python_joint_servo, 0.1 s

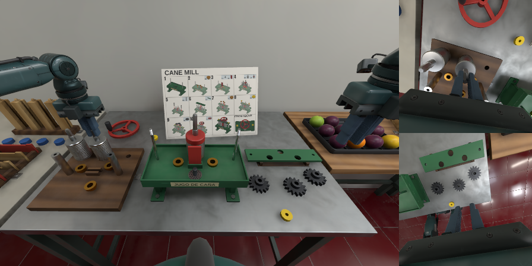R joints 108 70 -83 110 -75 111 -136, 384 -336 211, 0 0 -100, -1 -100 0, 21. L joints 108 52 -109 78 102 -89 27, 530 359 115, 0 0 -100, 5 -100 0, 12. Torso joints 292. Base. Head 0 38. Camera 116 0 433, 79 0 -61, 0 -100 0
right.servo_j([1.891, 1.222, -1.443, 1.924, -1.309, 1.931, -2.378])
right.gripper.move(0.021)
left.servo_j([1.892, 0.907, -1.895, 1.355, 1.778, -1.550, 0.468])
left.gripper.move(0.012)
torso.move(0.292)
base.move(0.000, 0.000, 0.000)
head.move(0.002, 0.660)

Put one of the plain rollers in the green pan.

right.servo_j([1.892, 1.226, -1.442, 1.927, -1.308, 1.931, -2.379])
left.servo_j([1.912, 0.902, -1.882, 1.349, 1.784, -1.583, 0.470])
left.gripper.move(0.000)
head.move(0.000, 0.660)
